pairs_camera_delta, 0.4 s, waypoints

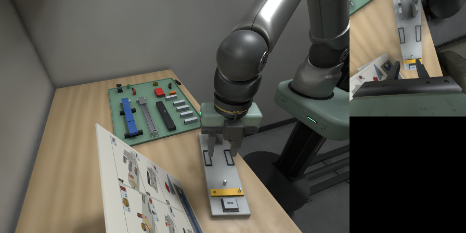R 111 79 440, 2 78 62, 100 -1 -3, 43. Camera 469, -2 -78 -62

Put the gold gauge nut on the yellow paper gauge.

position x=-57 y=-85 z=+123 rotation rx=+0.4 ry=+1.9 rz=+1.2
